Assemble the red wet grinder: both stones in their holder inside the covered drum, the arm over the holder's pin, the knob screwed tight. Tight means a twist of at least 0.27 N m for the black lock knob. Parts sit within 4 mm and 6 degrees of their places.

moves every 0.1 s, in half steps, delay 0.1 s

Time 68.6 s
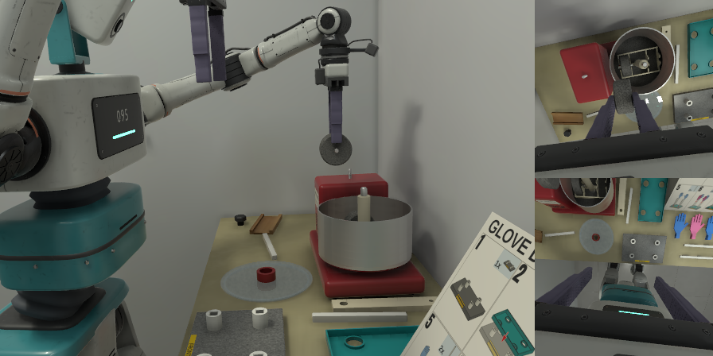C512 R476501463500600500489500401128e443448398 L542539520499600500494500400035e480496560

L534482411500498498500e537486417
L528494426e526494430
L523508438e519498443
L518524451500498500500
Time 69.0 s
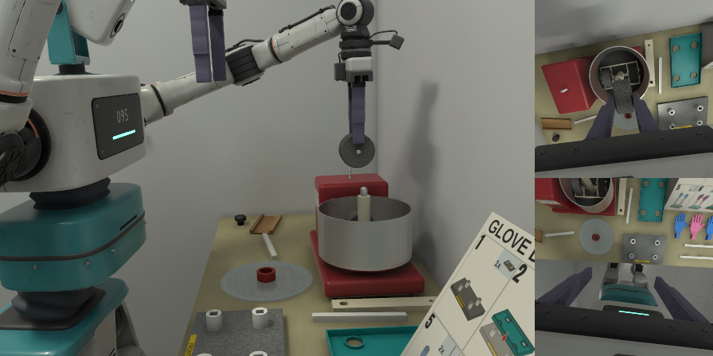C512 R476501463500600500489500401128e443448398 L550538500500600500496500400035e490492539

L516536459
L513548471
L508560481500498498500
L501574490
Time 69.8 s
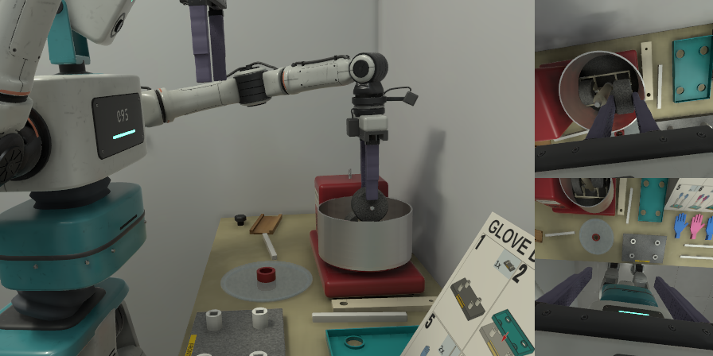C512 R476501463500600500489500401128e443449398 L553569492500600500498500400035e493506537

L498516500500498500500e502510500
L498502500e498502504
Le500496500
hold
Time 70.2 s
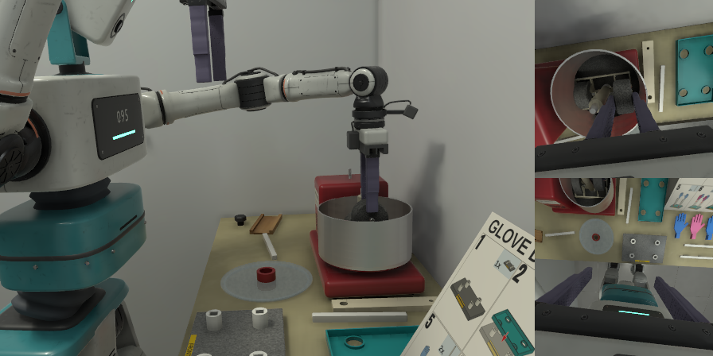C512 R476501463500600500489500401128e443449398 L553572492500600500499500400035e493508538

hold
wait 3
L498490500
hold
hold
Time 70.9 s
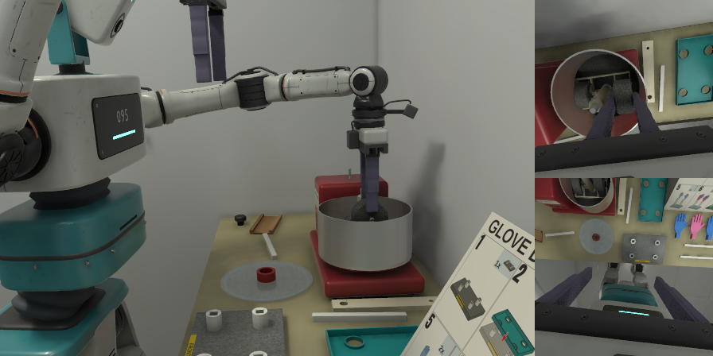C512 R476501463500600500489500401128e443448398 L553572492500600500499500400035e493508538

hold
L498498500
L498504500
L498510502
L498514502
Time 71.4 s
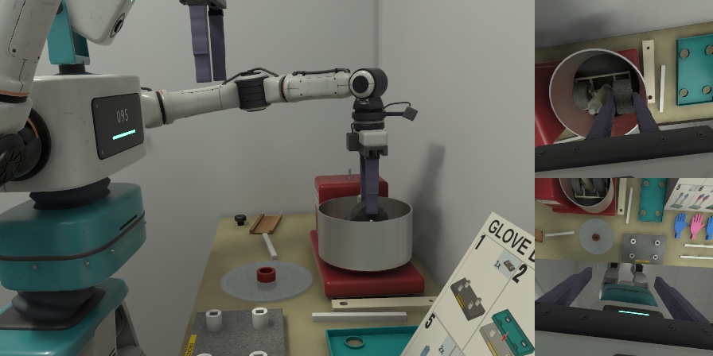C512 R476501463500600500489500401128e443448398 L553574492500600500499500400035e493509538

L498516500
L498518498
L498518500
L498518500
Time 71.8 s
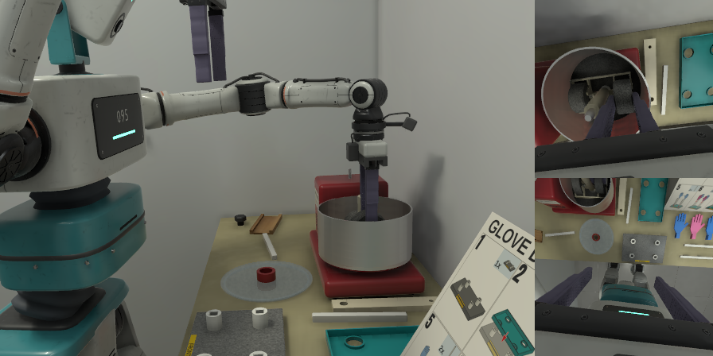C512 R476501463500600500489500401128e443448398 L553579492500600500499500400035e494511539

L500518500
L498518500
L498512500
L500508500
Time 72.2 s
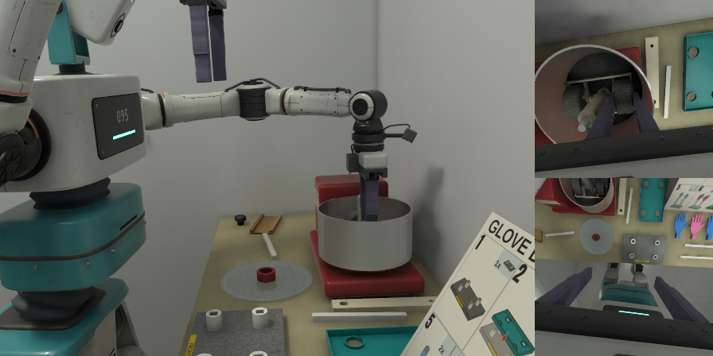C512 R476501463500600500489500401128e443448398 L553585492500600500499500400035e494514539

L500504500
L498498498
L498494500
hold
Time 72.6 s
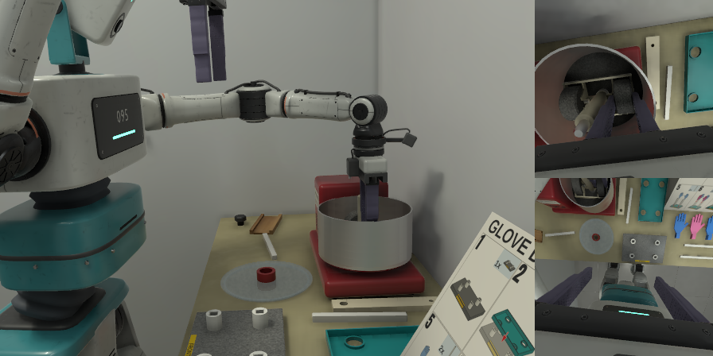C512 R476501463500600500489500401128e443448398 L553587492500600500499500400035e494515539

hold
hold
L500500500500500500510
L500500500500500500506
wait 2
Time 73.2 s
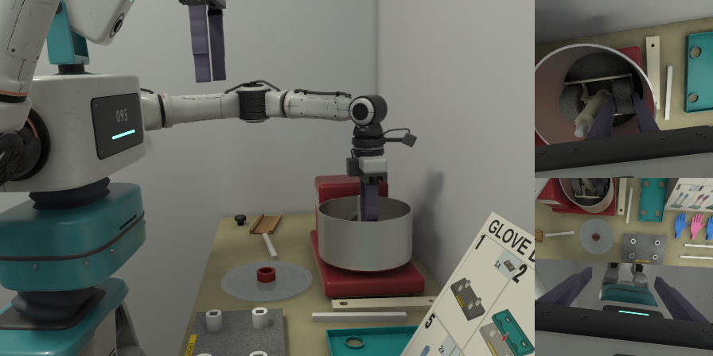C512 R476501463500600500489500401128e443448398 L553587492500600500499500400035e494515539

hold
L498502500
L498498500
L500492500
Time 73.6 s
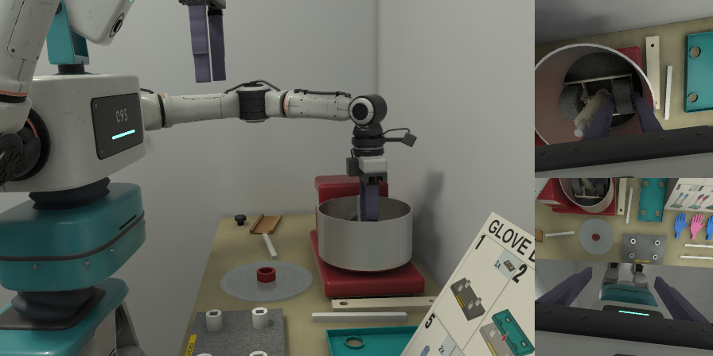C512 R476501463500600500489500401128e443448398 L553587492500600500499500400041e494515539

L500478500
L500464500e500478498
L500444500e498466498
L500422500
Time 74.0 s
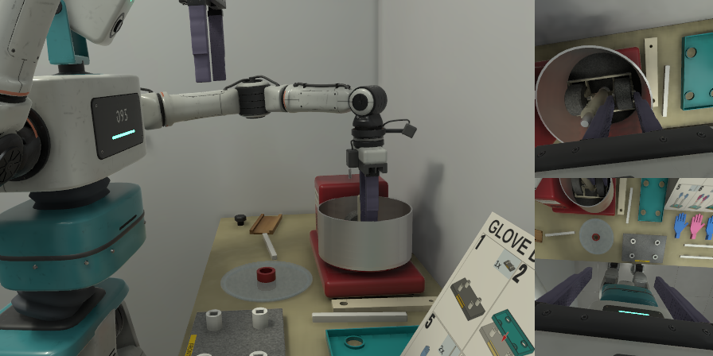C512 R476501463500600500489500401128e443449398 L553578492501600500499500400041e493510539

L498414500
L498422500
L496438502500500500537
L490454503
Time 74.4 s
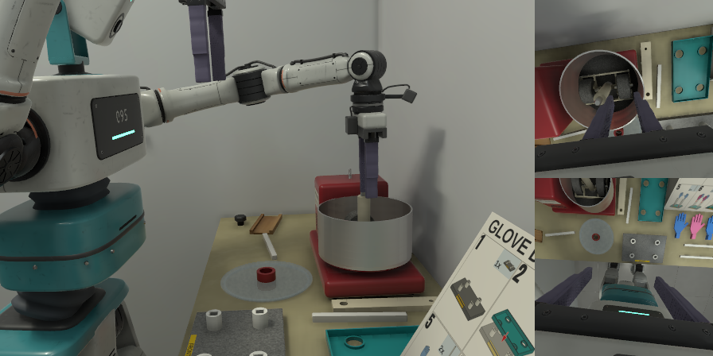C512 R476501463500600500489500401128e443449398 L552561492501600500499500400041e493503538

L482470504
L473482508
L463494511e487490535
L453504512
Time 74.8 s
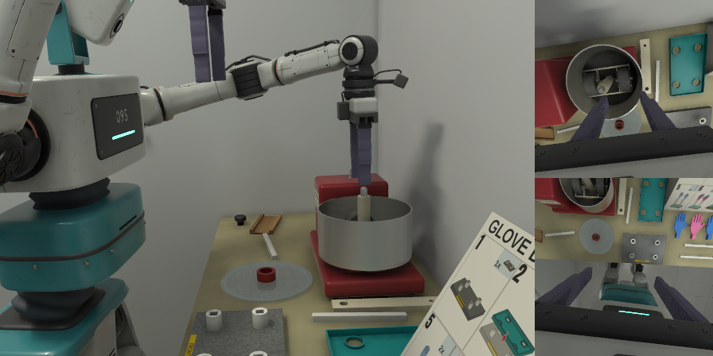C512 R476501463500600500489500401128e443449398 L548557493501600500499500400075e491501541

L445516513
L436524517
L428534520
L420544521
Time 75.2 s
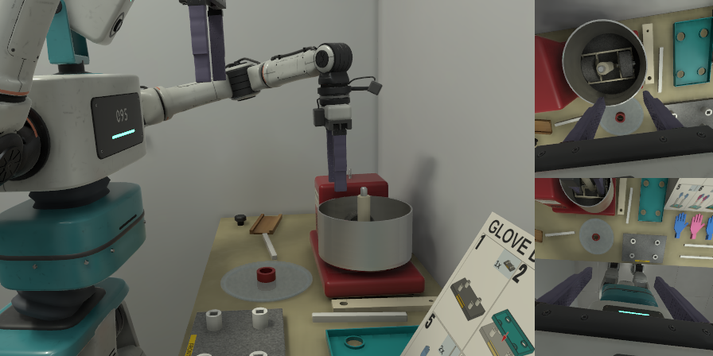C512 R476501463500600500489500401128e443448398 L532562497501600500499500400078e485503556

L418550521e465520557
L422550519e466514549
L426552518
L432552518
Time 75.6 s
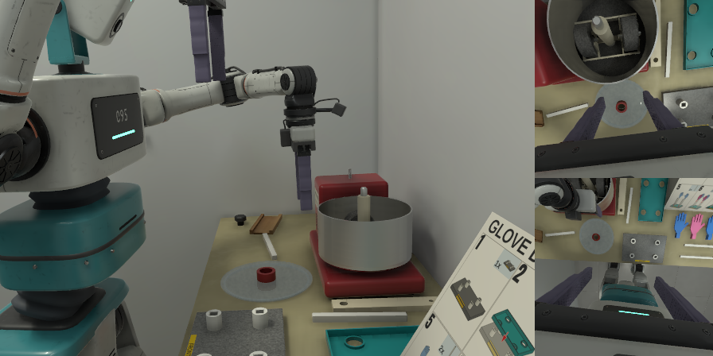C512 R476501463500600500489500401128e443448398 L517572501501600500499500400078e479506565

L440552517
L445552513
L451554512
L459556511
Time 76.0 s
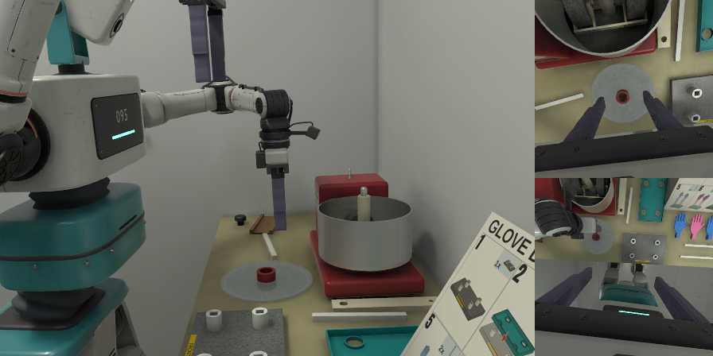C512 R476500463500600500489500401128e443449398 L502585505501600500499500400078e471513574

L467556509
L473554508
L480554504
L488556503e500512500
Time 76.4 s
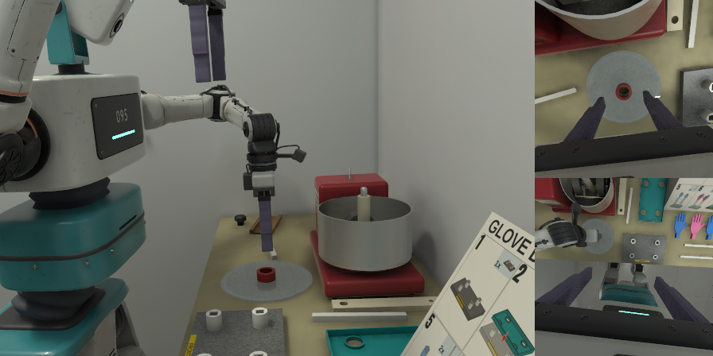C512 R476500463500600500489500401128e443449398 L496598507501600500499500400078e469518576

L494548501e502510498
L498538500
L500524500
L500510500
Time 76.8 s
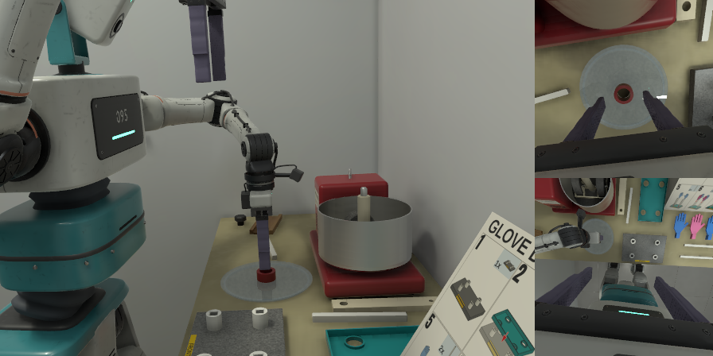C512 R476501463500600500489500401128e443449398 L495606507500600500499500400078e470521575

hold
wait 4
L502500500
hold
hold
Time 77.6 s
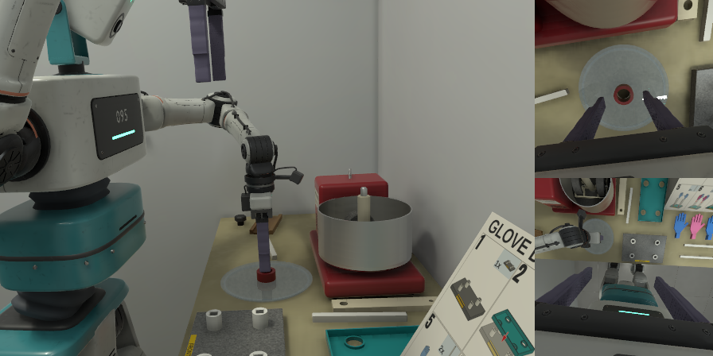C512 R476500463500600500489500401128e443449398 L495607507501600500499500400078e470521575

hold
L500514500
L500526502
L500534502
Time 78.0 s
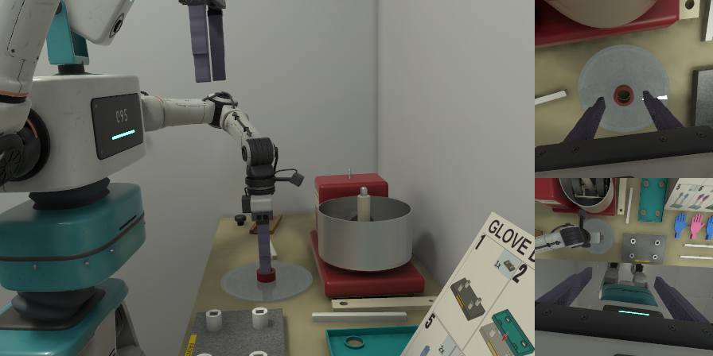C512 R476500463500600500489500401128e443449398 L495609507500600500499500400078e470521575

L502534500
L500526500
L500516500500500500460
L500508500500500500460
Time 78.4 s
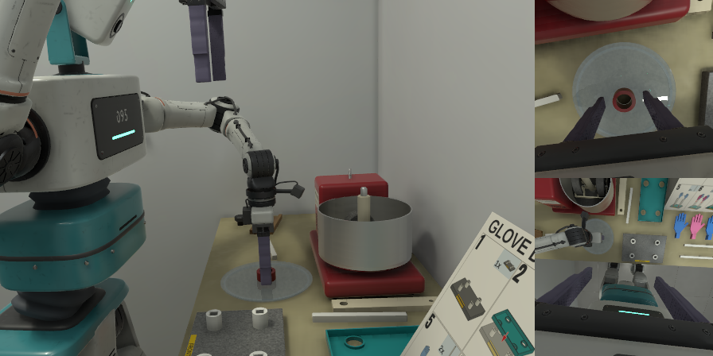C512 R476500463500600500489500401128e443449398 L495615507500600500499500400078e471524574

L500502500500500500460
hold
hold
L500500500500500500460
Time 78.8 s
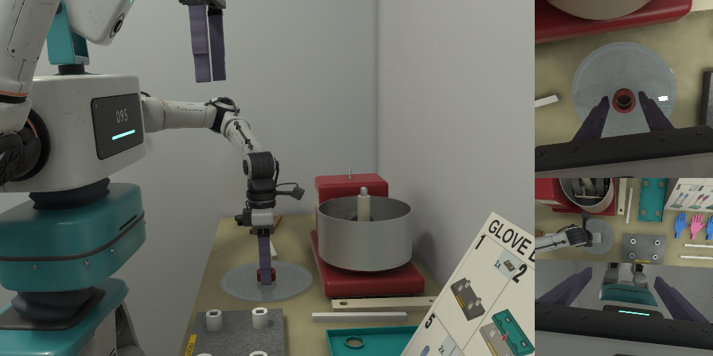C512 R476500463500600500489500401128e443449398 L495616507500600500499500400050e471525574

L500500500500500500460
L500500500500500500490
L500500500500500500490
L500500500500500500490
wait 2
L500492500
L500482500
L500466500
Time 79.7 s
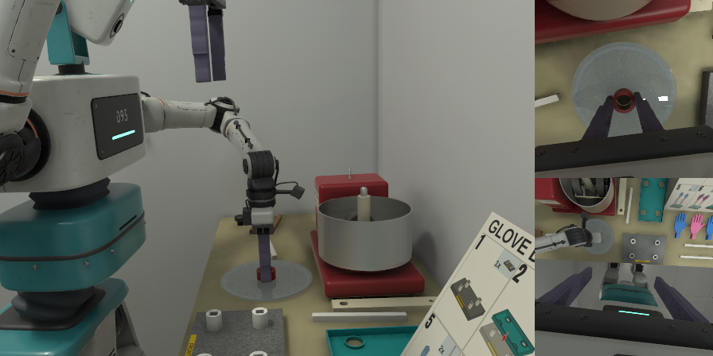C512 R476501463500600500489500401128e443449398 L495614507500600500499500400042e470524575

L500446500
L500422500
L500406500e496460506
L500398500e494456505
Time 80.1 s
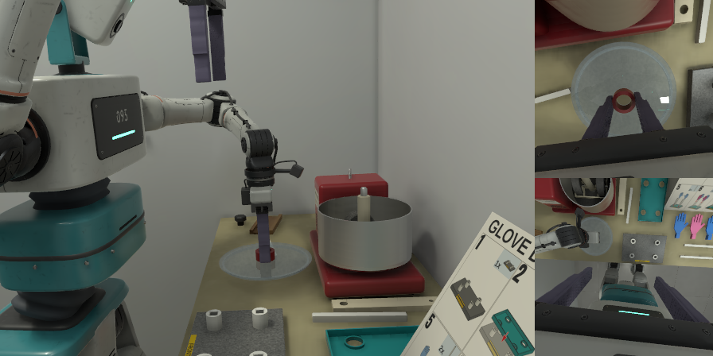C512 R476500463500600500489500401128e443448398 L495598507501600500499500400042e468518577

L500396500e494458503
L500398500
L502398498
L506406499
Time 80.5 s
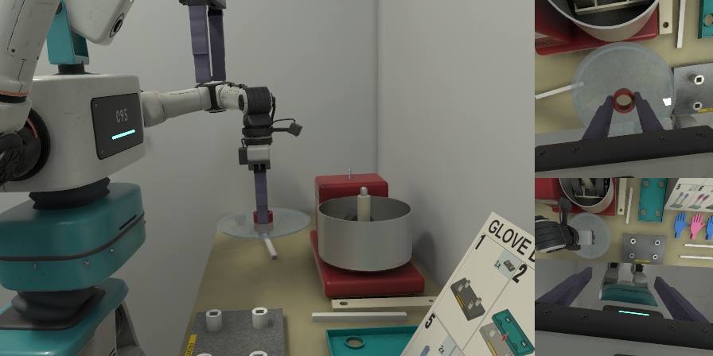C512 R476501463500600500489500401128e443449398 L495577507501600500499500400042e467511577

L510418499
L518432500
L524446500
L530460499
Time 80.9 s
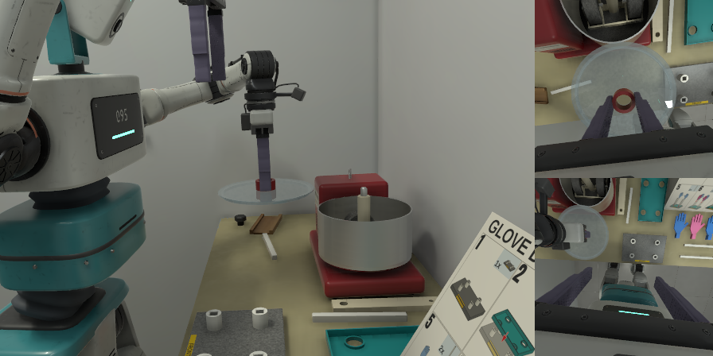C512 R476500463500600500489500401128e443448398 L498560507500600500499500400042e468505575

L538474499
L550484498
L564490499e522490476
L583492497e529488466
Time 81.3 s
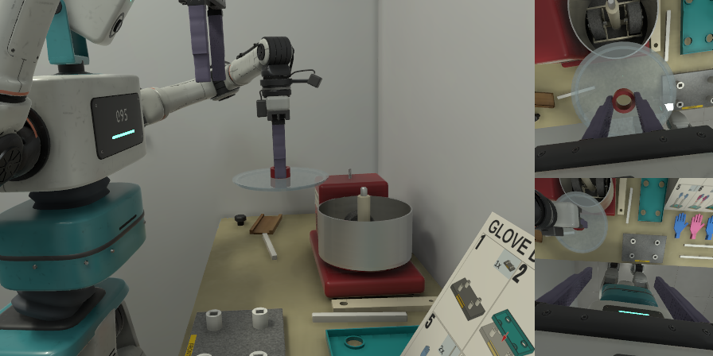C512 R476500463500600500489500401128e443448398 L508554507500600500499500400042e472502572

L599490496e536488457
L605490497
L603490497
L598490498
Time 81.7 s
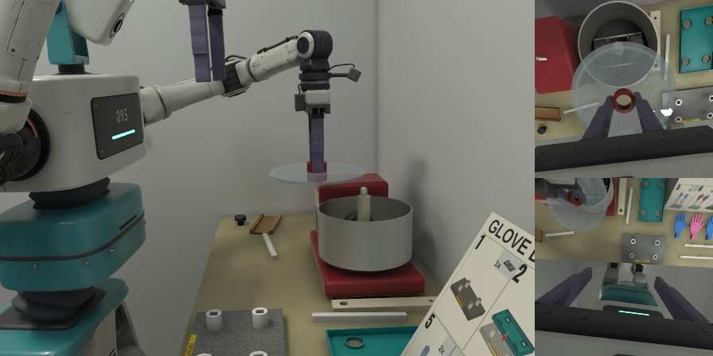C512 R476500463500600500489500401128e443448398 L532552506499600500499500400042e482500559

L591492498
L574500498
L558510499
L540524499
